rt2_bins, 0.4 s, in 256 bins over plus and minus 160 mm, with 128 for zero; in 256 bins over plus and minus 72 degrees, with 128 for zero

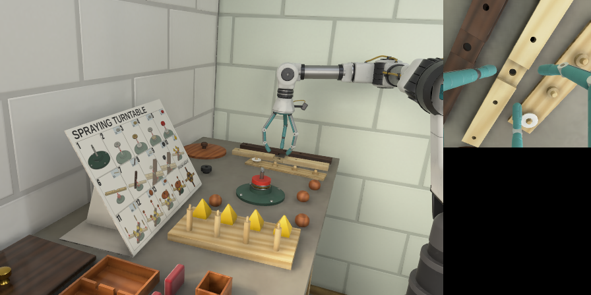R 416 -546 851, 0 0 -100, 20 98 0, 70, tips 0 -41 199, 36 21 199, -36 21 199. Base. Camera 425 806 1270, 15 -94 -30, -98 -18 5

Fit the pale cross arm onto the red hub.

0 128 127 103 128 128 128 153 128 128 128 128 128 128 128 128 128 128 128 128
